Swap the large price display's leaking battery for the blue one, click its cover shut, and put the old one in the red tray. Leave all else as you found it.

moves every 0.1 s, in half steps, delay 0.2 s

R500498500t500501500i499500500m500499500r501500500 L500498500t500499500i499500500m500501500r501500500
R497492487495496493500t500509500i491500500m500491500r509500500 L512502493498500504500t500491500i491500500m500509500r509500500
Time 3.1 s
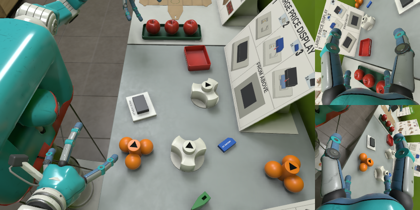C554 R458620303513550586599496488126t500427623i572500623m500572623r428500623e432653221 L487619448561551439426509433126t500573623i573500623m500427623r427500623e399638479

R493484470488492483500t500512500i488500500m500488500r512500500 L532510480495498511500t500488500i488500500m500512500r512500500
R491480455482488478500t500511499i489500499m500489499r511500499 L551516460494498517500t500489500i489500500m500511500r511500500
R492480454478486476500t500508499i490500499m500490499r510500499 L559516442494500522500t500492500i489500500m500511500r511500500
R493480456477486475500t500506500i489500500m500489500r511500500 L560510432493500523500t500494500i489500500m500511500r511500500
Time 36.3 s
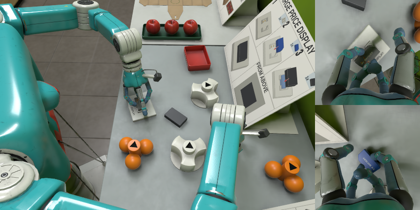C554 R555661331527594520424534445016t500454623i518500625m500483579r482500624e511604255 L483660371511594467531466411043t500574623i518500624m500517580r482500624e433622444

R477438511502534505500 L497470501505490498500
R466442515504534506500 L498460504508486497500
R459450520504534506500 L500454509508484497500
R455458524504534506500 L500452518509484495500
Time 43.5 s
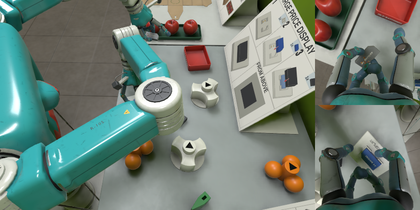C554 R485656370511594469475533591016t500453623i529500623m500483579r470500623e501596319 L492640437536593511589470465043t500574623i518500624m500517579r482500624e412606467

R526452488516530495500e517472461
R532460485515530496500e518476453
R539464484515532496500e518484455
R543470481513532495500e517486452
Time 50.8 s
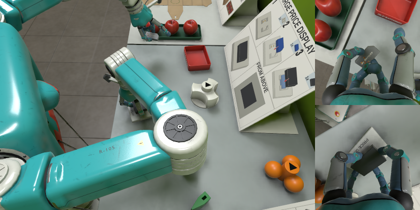C554 R483660369512598515594484530035t500477622i537500622m500525622r463500622e511595299 L492640437536593511589470465043t500574623i518500624m500517579r482500624e412606467

R499498502490500497500
R496500503488500497500
R497500501488500497500
R502500501
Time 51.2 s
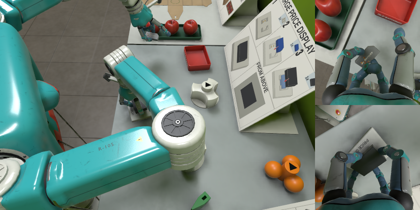C554 R483660369513598511594484531035t500477622i537500622m500525622r463500622e510595301 L492640437536593511589470465043t500574623i518500624m500517579r482500624e412606467

R504498502
R504498502497500505500
R504498502496500513500
R502500501496500518500
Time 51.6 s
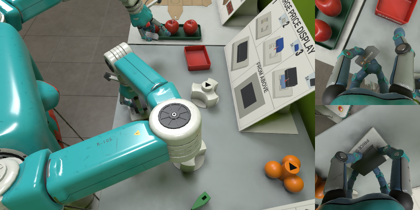C554 R484660370515599506593484532035t500477622i537500622m500525622r463500622e509594304 L492640437536593511589470465043t500574623i518500624m500517579r482500624e412606467

R502502501495500520500t500529480i450501469m500459467r550501469
R502504501496500513500i450501469r550501469
R500506500497500505500i450501469r550501469
Rt500529481i450501469r550501469
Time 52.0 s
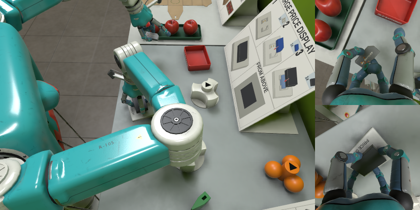C554 R484661370503600502595497532035t500477622i537500622m500525622r463500622e509597303 L492640437536593511589470465043t500574623i518500624m500517579r482500624e412606467

Ri450501469r550501469
Ri450501469r550501469
Ri450501469r550501469
R498502499i450501469r550501469
R498506499i450502469r550502469
R498512499499500502500i450502469r550502469
R498520499497500501500i450502469r550502469
R498524499496500500500i450502469r550502469
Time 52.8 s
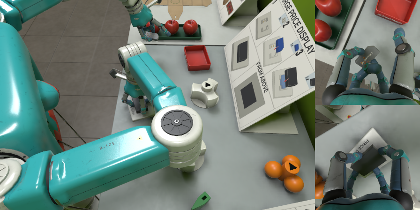C554 R484662370500600501595499532035t500476622i537500622m500525622r463500622e509598303 L492640437536593511589470465043t500574623i518500624m500517579r482500624e412606467

R498524499497500501500t500530480i451500470m500459469r550500470
R499522497502500501500
R499512497
R499500497
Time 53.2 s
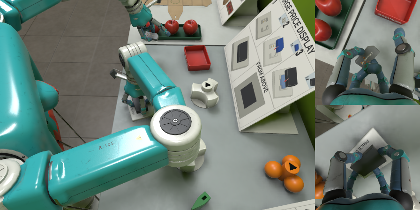C554 R484662370500600500595500532035t500476621i537500622m500525621r463500622e509598304 L492639437536593511589470465043t500574623i518500624m500517579r482500624e412606467

R499492497498500499500
R499486497
R496486498
hold
